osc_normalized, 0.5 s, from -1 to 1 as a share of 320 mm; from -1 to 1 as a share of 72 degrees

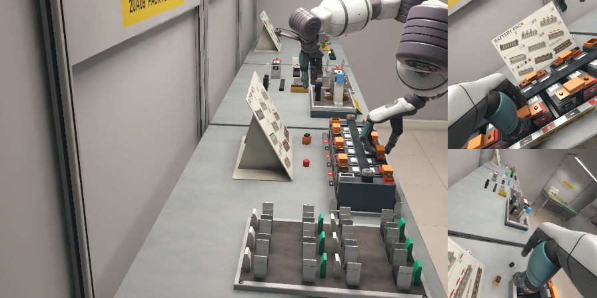R 719 -430 227, 0 0 -100, -42 -91 0, 25, tips 21 26 153, 22 89 154, 8 54 93. L 506 -71 112, 1 -5 -100, -100 3 -1, 20, tips 22 -38 153, 33 -79 155, 9 -79 154. Base. Camera 767 1446 660, 13 -93 -35, -99 -14 0

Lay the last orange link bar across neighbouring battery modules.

[0.000, 0.000, 0.000, 0.000, 0.000, 0.000, 0.59, 0.000, 0.000, 0.000, 0.000, 0.000, 0.000, 0.000, 0.000, 0.000, 0.000, 0.000, -0.021, 0.000, 0.000, 0.000, 0.91, 0.000, 0.003, 0.003, -0.001, 0.003, -0.002, 0.000, 0.000, 0.000, 0.000, 0.000, 0.000]
